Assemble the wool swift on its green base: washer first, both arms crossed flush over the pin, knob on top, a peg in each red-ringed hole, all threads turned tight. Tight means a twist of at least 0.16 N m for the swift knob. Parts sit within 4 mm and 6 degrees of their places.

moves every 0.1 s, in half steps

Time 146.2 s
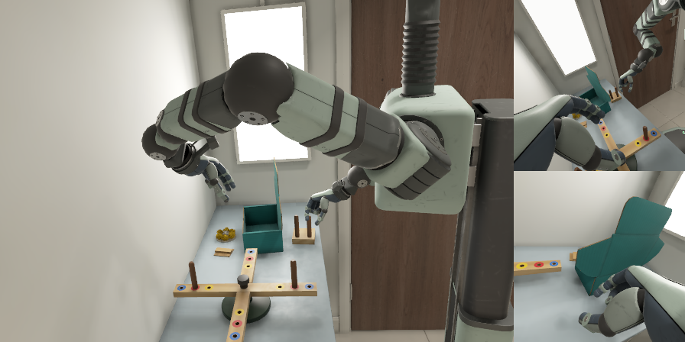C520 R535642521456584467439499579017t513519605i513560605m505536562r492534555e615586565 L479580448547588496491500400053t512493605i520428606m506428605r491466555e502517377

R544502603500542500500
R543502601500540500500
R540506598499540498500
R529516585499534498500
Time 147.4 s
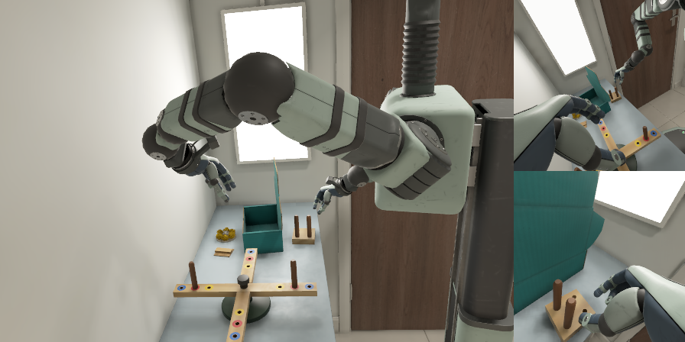C520 R544649553446584488479500598017t513519605i513560605m505536562r492534555e617573569 L479580448547588496491500400053t512493605i520428606m506428605r491466555e502517377

hold
R500498496
hold
hold
hold
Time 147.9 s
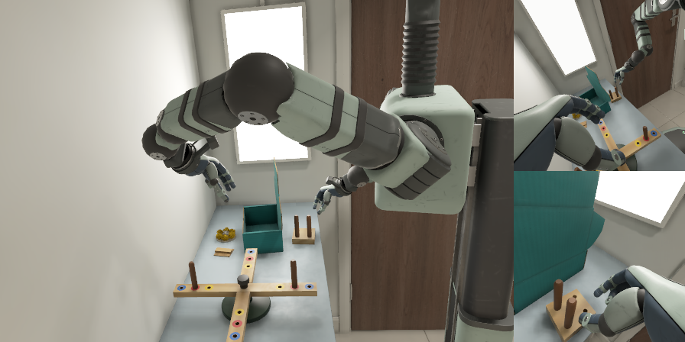C520 R544649553447584488479500598017t513519605i513560605m505536562r492534555e617573569 L479580448547588496491500400053t512493605i520428606m506428605r491466555e502517377

R492514497e502520493
R483530494
R477540492
R474538493
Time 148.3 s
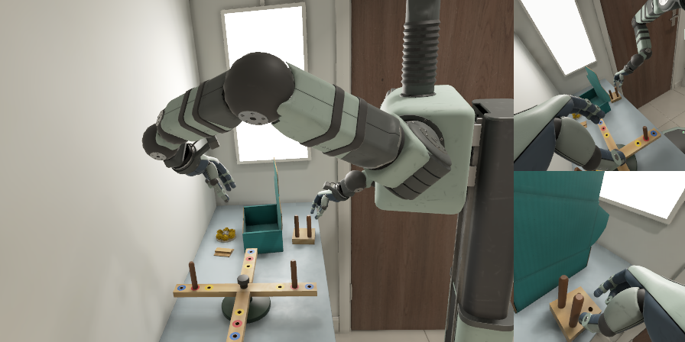C520 R541654552446584488479500598017t513519605i513560605m505536562r492534555e616579568 L479580448547588496491500400053t512493605i520428606m506428605r491466555e502517377

R478534493
R483528496
R492514497
R499504496
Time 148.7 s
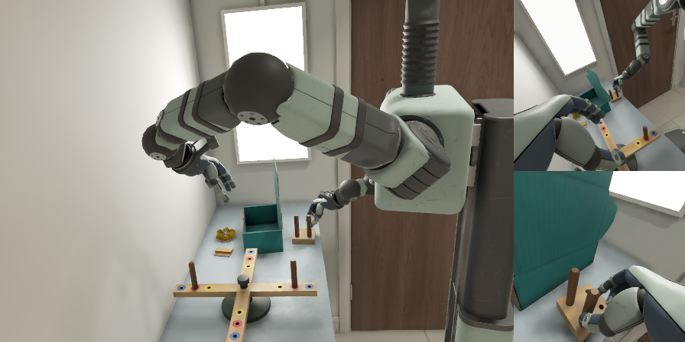C520 R537660552446584488479500598017t513519605i513560605m505536562r492534555e614585566 L479581448547588496491500400053t512493605i520428606m506428605r491466555e502517377

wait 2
Rt500502500
Rt500506500i500496500
Rt500509500i500493500
Rt500508500i500490500
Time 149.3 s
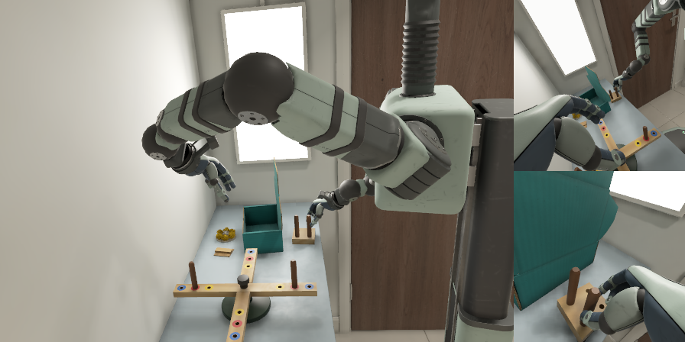C520 R537660552447584488479500598011t513523605i513557605m505536562r492534555e614585566 L479580448547588496491500400053t512493605i520428606m506428605r491466555e502517377

Rt500504500i501491500
Rt500504500i500496500
Rt500503499
Rt501509497i501495498m500500499r500500498
